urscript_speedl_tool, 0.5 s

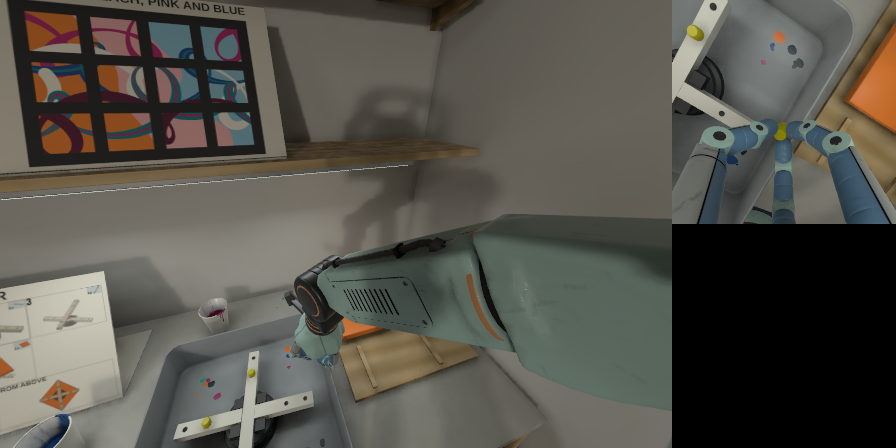R -42 482 305, -11 97 21, 95 4 32, 10, tips 0 -16 146, 8 6 148, -11 6 146. Base. Camera 613, 0 47 88, 100 0 0

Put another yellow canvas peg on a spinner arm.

speedl(in_tool([-0.074, -0.124, 0.045, -0.07, -0.36, 0.01]), a=5)
rq_move(254)
set_thumb([0.000, 0.000, 0.000])
set_index([0.000, 0.000, 0.000])
set_middle([0.000, 0.000, 0.000])
set_base([0.000, 0.000, 0.000])
